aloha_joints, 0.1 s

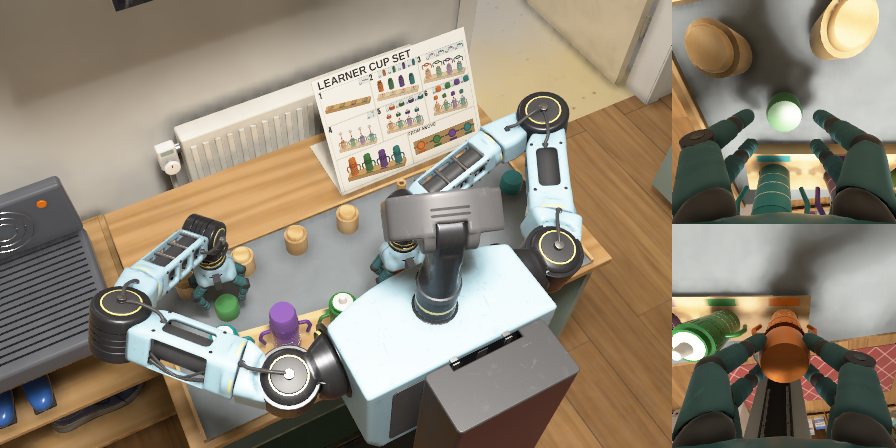R joints 101 38 -104 139 -89 79 19, 279 -85 169, 0 0 -100, -17 -99 0, 35, tips 19 -25 130, 19 27 131, -19 26 131, -19 -26 131. L joints 104 50 -126 103 -86 63 -51, 466 244 88, 0 0 -100, -17 -99 0, 60, tips 19 38 131, 19 -39 131, -19 -38 131, -19 38 131. Torso joints 623. Base. Camera -359 343 1403, 54 -25 -81, -45 -89 -3
[1.820, 0.874, -2.201, 1.792, -1.500, 1.108, -0.892, 0.54, 0.019, 0.038, 0.131, 0.019, -0.039, 0.131, -0.019, -0.038, 0.131, -0.019, 0.038, 0.131, 1.771, 0.666, -1.822, 2.429, -1.560, 1.371, 0.337, 0.32, 0.019, -0.025, 0.130, 0.019, 0.027, 0.131, -0.019, 0.026, 0.131, -0.019, -0.026, 0.131, 0.623, 0.000, 0.000, 0.000]

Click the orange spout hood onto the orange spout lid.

[1.820, 0.874, -2.201, 1.792, -1.500, 1.108, -0.892, 0.54, 0.019, 0.039, 0.131, 0.019, -0.039, 0.131, -0.019, -0.038, 0.131, -0.019, 0.038, 0.131, 1.746, 0.663, -1.854, 2.428, -1.613, 1.353, 0.346, 0.18, 0.018, 0.001, 0.120, 0.020, -0.015, 0.108, -0.018, -0.015, 0.109, -0.018, 0.014, 0.110, 0.623, 0.000, 0.000, 0.000]
